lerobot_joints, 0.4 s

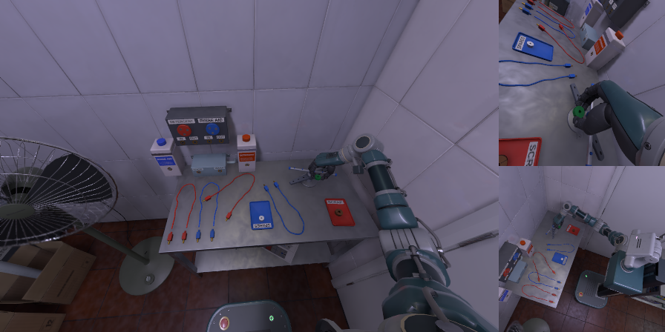R joints 34 41 -9 69 75 -88 -66, 567 -344 108, -1 1 -100, 47 88 0, 19, tips 15 29 124, 24 64 125, 6 63 125, -10 41 58, -21 40 52. Torso joints 592. Base. Camera 132 -11 679, 67 -5 -74, -8 -100 0
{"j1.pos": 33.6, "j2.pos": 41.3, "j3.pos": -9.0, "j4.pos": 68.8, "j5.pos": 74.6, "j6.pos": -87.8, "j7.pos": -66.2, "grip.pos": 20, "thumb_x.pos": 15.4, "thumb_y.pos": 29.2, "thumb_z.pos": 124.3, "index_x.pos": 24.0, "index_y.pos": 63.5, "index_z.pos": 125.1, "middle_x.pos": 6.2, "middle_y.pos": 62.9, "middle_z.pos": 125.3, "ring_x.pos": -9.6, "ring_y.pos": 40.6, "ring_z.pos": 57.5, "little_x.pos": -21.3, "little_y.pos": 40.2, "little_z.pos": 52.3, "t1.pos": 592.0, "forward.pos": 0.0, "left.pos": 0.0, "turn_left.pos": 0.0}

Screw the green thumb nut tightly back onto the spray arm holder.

{"j1.pos": 57.4, "j2.pos": 34.7, "j3.pos": -18.5, "j4.pos": 40.3, "j5.pos": 71.4, "j6.pos": -95.7, "j7.pos": -85.9, "grip.pos": 4, "thumb_x.pos": 15.8, "thumb_y.pos": 42.0, "thumb_z.pos": 120.4, "index_x.pos": 23.3, "index_y.pos": 58.1, "index_z.pos": 123.4, "middle_x.pos": 6.0, "middle_y.pos": 57.6, "middle_z.pos": 123.3, "ring_x.pos": -10.5, "ring_y.pos": 41.6, "ring_z.pos": 56.5, "little_x.pos": -21.0, "little_y.pos": 40.4, "little_z.pos": 51.9, "t1.pos": 591.1, "forward.pos": -0.1, "left.pos": 0.0, "turn_left.pos": 0.0}
